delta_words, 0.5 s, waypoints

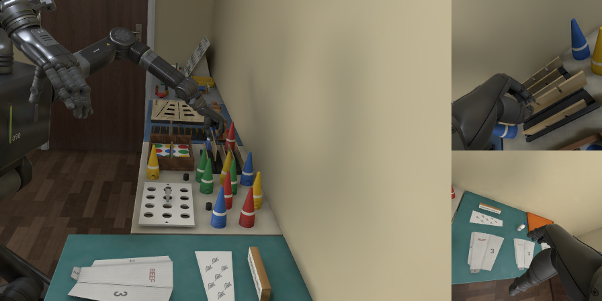R -289 245 760, 0 100 0, 95 0 -32, 96, tips 15 -12 123, 21 106 124, 4 106 125, -13 107 122, -28 104 102. L 9 580 1544, 6 100 1, -99 6 -13, 0, tips 15 -40 124, 25 -53 125, 6 -54 125, -10 -42 56, -22 -41 51. Base. Camera 680, 4 38 93, 99 -10 0

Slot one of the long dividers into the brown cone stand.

R left 1 L left 79 up 23 away 14 tipaway 2 open 1t502480492i497510496m500510495r500498499l500499499
